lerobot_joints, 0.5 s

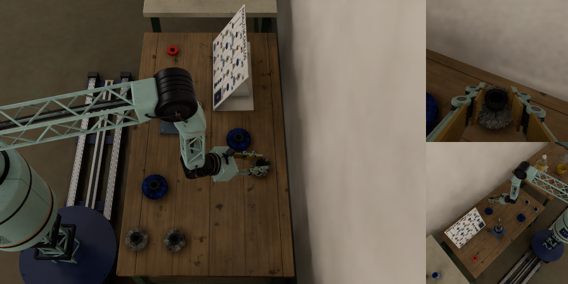R joints 79 81 100 -8 -59 0, 255 -934 67, 27 -80 -54, -95 -32 0, 45. Torso joints 341. Base. Camera -522 -760 1712, 47 1 -88, 1 -100 -1
{"j1.pos": 78.7, "j2.pos": 81.5, "j3.pos": 100.4, "j4.pos": -7.5, "j5.pos": -59.3, "j6.pos": -0.1, "grip.pos": 25, "t1.pos": 341.0, "forward.pos": 0.0, "left.pos": 0.0, "turn_left.pos": 0.0}

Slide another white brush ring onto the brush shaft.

{"j1.pos": 74.4, "j2.pos": 73.6, "j3.pos": 112.8, "j4.pos": -4.2, "j5.pos": -63.5, "j6.pos": -0.9, "grip.pos": 20, "t1.pos": 341.1, "forward.pos": 0.0, "left.pos": 0.0, "turn_left.pos": 0.0}
